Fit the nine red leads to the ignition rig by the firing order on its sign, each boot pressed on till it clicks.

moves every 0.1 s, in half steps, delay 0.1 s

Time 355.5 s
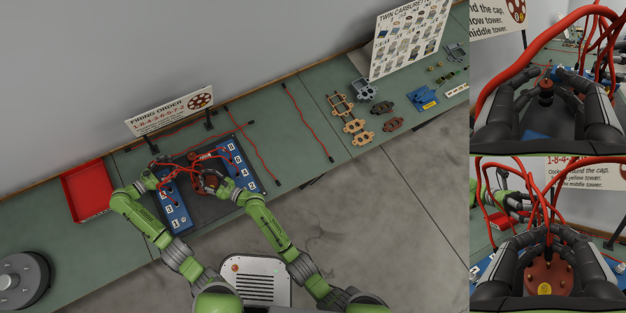C570 R479790328414518548549500587000t518496645i518508647m482512646r482489646e579793238 L446791341572517568569500427022t518519646i518481646m482481646r482519646e461783250

R560486467t500524485i500461473m500464478r500535478
R560484467t500523486i500462474m500466479r500534479
R556482469i500463475m500467480r500533480
R550476471t500522487i500464476m500467481r500532481
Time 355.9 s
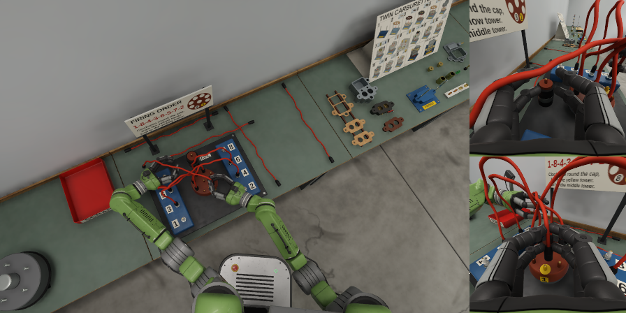C570 R490787322414518548549500587000t518495645i518507647m482513646r482489646e587795230 L446791341572517568569500427022t518519646i518481646m482481646r482519646e461783250

R542460476i500464477m500468482
R533442480t500521488i500465477r500531482
R520424486
R512406492i500465478m500469482
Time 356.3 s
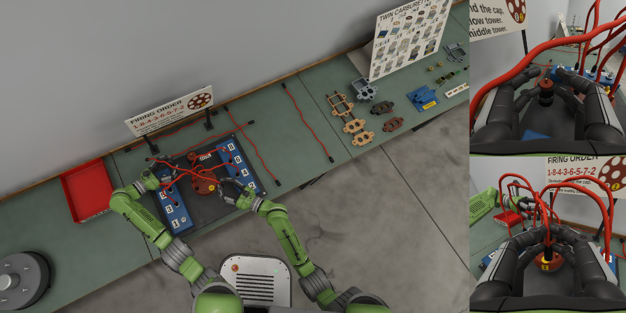C570 R499779317414518548549500587000t518495645i518507647m482513646r482489646e592794225 L446791341572517568569500427022t518519646i518481646m482481646r482519646e461783250

R505396497
R503392498
R503392498i500466478m500469483
R503390498
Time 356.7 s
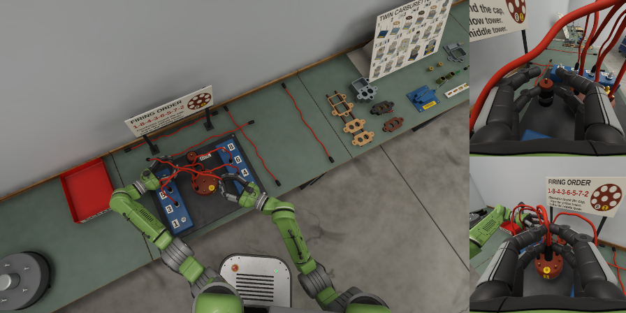C570 R500758316414518548549500587000t518495645i518507647m482513646r482489646e589787230 L446791341572517568569500427022t518519646i518481646m482481646r482519646e461783250

R502390496r500530483
R502390496
R502392496
R504392495499500498500
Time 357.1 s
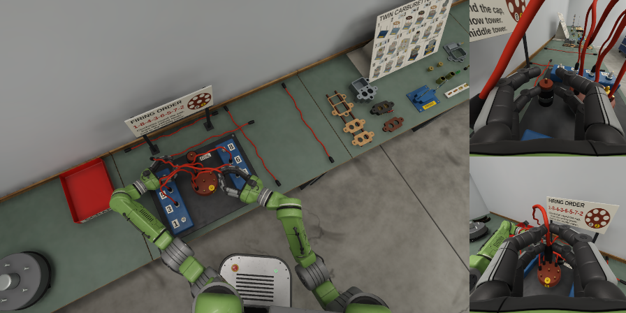C570 R501734316414518548549500587000t518495645i518508647m482513646r482489646e584775238 L446791341572517568569500427022t518519646i518481646m482481646r482519646e461783250

R504390495
R503390498499500498500 Le498510501
R503392498499502498500
R503392498499502498500
